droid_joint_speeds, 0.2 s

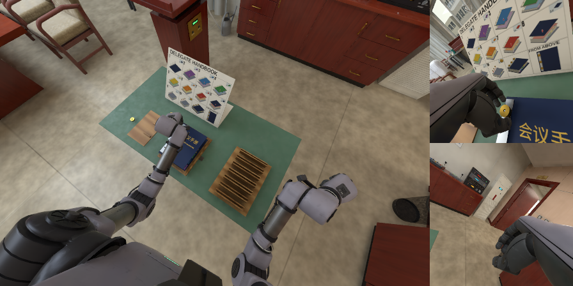R joints 0 -10 120 -44 -67 32, 477 -337 224, 31 -26 -91, 70 -59 41, 15, tips 15 31 125, 22 61 125, 5 62 125, -12 62 121, -31 63 110. L joints 3 9 103 -9 -75 33, 489 368 86, 1 -2 -100, -86 -51 0, 31, tips 15 -24 124, 23 -71 125, 5 -69 125, -11 -40 65, -27 -38 59. Torso joints 519. Base. Camera 212 25 807, 35 17 -92, 43 -90 0

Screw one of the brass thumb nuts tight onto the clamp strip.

[0.00, 0.02, 0.00, 0.01, -0.01, 0.00, 0.84, 0.000, 0.000, 0.000, 0.000, 0.000, 0.000, 0.000, 0.000, 0.000, 0.000, 0.000, 0.000, 0.000, 0.000, 0.000, 0.03, -0.07, -0.07, -0.15, 0.01, 0.07, 0.85, 0.000, -0.037, 0.000, -0.006, 0.037, 0.000, 0.000, 0.034, 0.000, 0.000, 0.000, 0.000, 0.000, 0.000, 0.000, 0.000, 0.000, 0.000, 0.00]
